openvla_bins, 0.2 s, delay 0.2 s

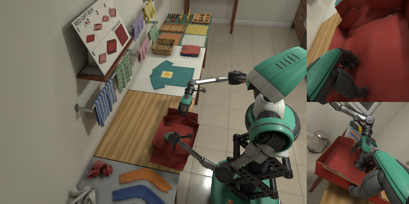R 232 83 1655, -9 92 37, -37 32 -87, 47, tips 14 16 124, 21 78 126, 4 78 125, -12 79 122, -27 81 109. L 129 285 1571, 5 73 68, 19 67 -72, 62, tips 15 -8 124, 21 -87 125, 4 -83 125, -12 -85 122, -27 -84 111. Base. Camera 1303, -6 -73 -68

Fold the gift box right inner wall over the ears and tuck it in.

122 130 125 134 128 124 118 128 128 128 128 128 128 128 128 128 128 128 128 128 128 128 128 129 129 128 128 128 156 128 128 128 128 128 128 128 128 128 128 128 128 128 128 128 128 128 128
